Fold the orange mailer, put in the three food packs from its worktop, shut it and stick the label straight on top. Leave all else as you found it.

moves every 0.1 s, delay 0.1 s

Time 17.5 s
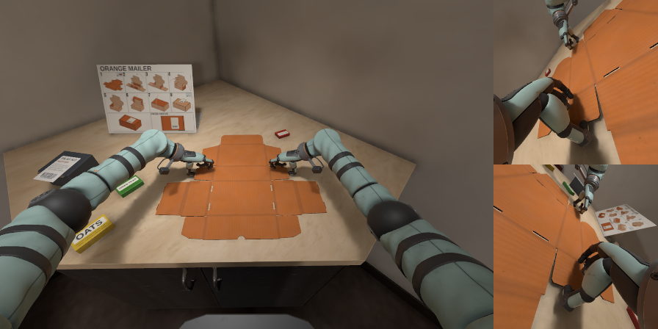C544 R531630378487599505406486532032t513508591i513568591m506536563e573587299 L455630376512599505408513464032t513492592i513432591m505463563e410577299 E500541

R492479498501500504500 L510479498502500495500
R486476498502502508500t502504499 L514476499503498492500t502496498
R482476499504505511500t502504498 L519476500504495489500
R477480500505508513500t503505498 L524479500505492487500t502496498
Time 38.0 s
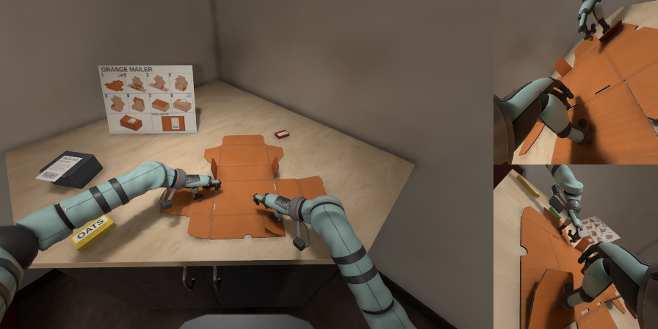C544 R510626332468591525428459557029t513511591i513568591m506536563e575623251 L466631352524596511411526462030t513490591i513432591m505463563e391583284 E500541

R508474500500497499500 L501503499t501503501
R515464500499495498500t500499500 L501487499
R520462500497493496500 L501467499
R522462500496492494500e529476534 L501454499t500500499
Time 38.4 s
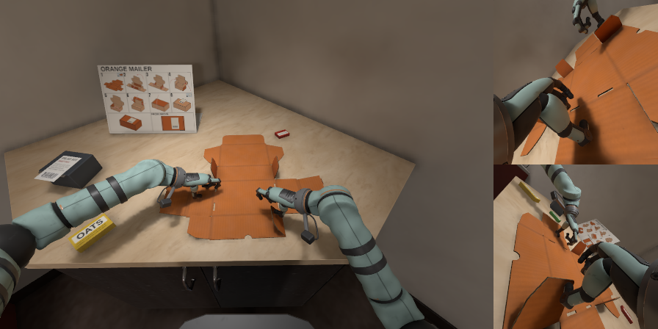C544 R516614331470593521423463552029t513511591i513568591m506536563e583618259 L466624351525596511412527462032t513492591i513432591m505463563e389579283 E500541

R522465498496492495500e526474530 L501455497t500498499
R514478498498495497500 L501472497
R505492499 L501490498
R500498499 Lt499500500
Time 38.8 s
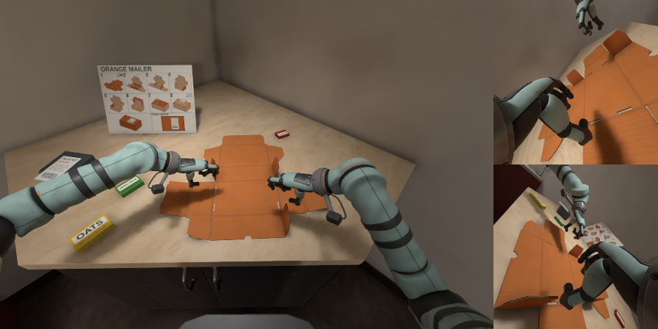C544 R522605331473595516418469547029t513511591i513568591m506536563e590611267 L466613351525596511412527462030t513490591i513432591m505463563e387573284 E500541

L499499500
hold
hold
R506506519499495499500 L494499479499500503500
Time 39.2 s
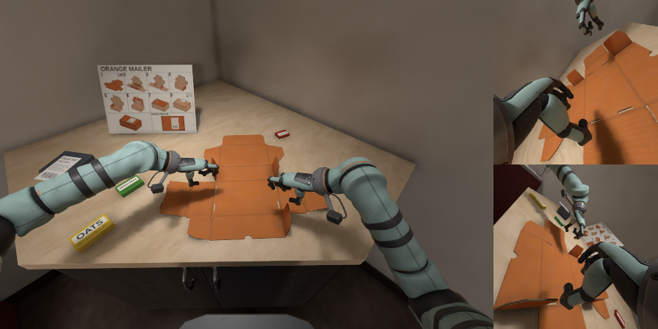C544 R522604331473595516418469547029t513510591i513568591m506536563e591611267 L466613351526596511412528462030t513490591i513432591m505463563e387573284 E500541

R512513540499489498500e495488525 L488500460498501506500
R514516547499487498500e490485530 L486502454497501507500
R513518545500488499500e488484530 L486505456497501506500
R509526531500492499500e487493518 L488511463499501500500
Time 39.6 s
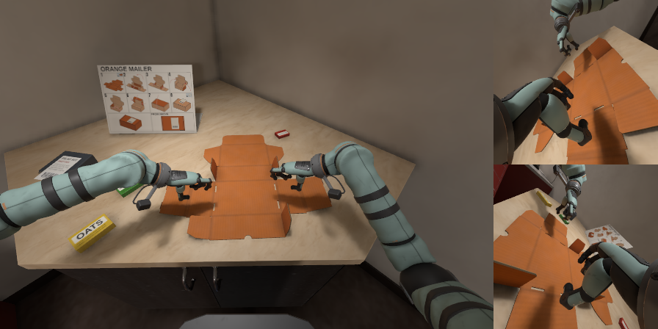C544 R526611347473596509410472534029t513510591i513568591m506536563e589606276 L461614335517598508410519462030t513490591i513432591m505463563e379568277 E500541

R505535515500496499500e486504504 L491518472502500494500
R503537505e487510495 L495523483504500489500
R502533500501500499500 L498527493505501486500
R500526498 L500526498505500489500
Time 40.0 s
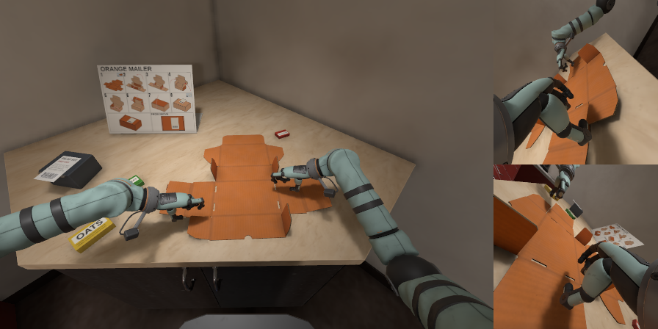C544 R528626354473596507408472529029t513510591i513568591m506536563e583606279 L458623326528595512412531463030t513490591i513432591m505463563e373571266 E500541

R500517499 L501520499503499493500
R501508499 L501511499502500496500
hold
Rt501498501
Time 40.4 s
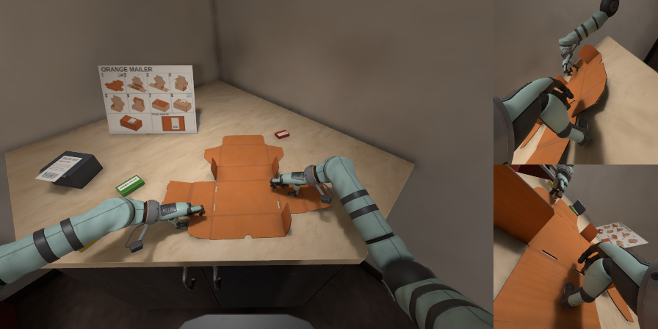C544 R528631355474596508408473529028t512512590i513568591m506536563e582608279 L458630326538591516416541465030t513490591i513432591m505463563e375583260 E500541

Rt501497501
hold
hold
R501506500t500497500 L502498501
Rt501496500
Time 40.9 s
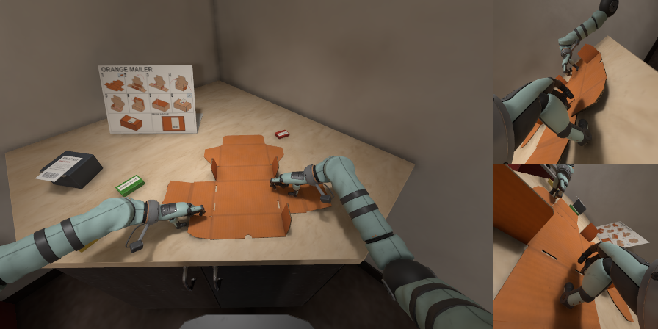C544 R528631355475596508408474529028t513511591i513568591m506536563e582608279 L458630326538591516416541465030t513490591i513432591m505463563e376583260 E500541

Rt500496501
hold
Rt500496501
hold
Rt500495500 L507498501
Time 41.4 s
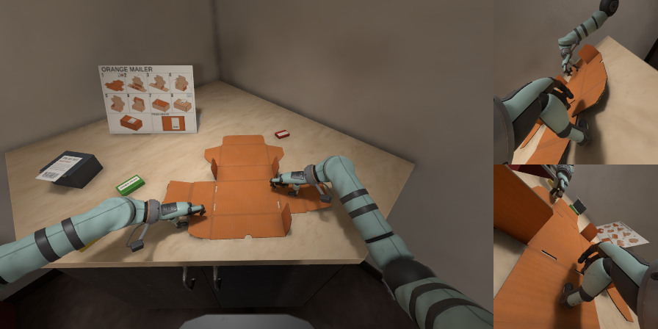C544 R528631355475597508408474529029t513511591i513568591m506536563e582608279 L459630327538591516416541465030t513490591i513432591m505463563e376583261 E500541

L517497501
L521490501
L519478502500498500500
L519472502499495500500
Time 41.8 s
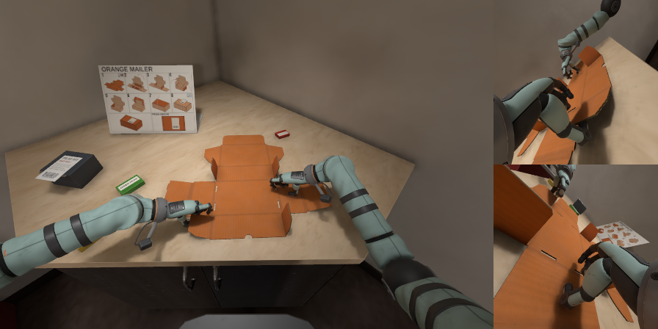C544 R528631355475597508408474529029t513510591i513568591m506536563e582608279 L466625327537591516416541464030t513490591i513432591m505463563e377581266 E500541

Rt500495500 L523475502499491500500e504496512
L528482503500488500500e513520506
L533489504500486500500t501499500
L533501505500483500500
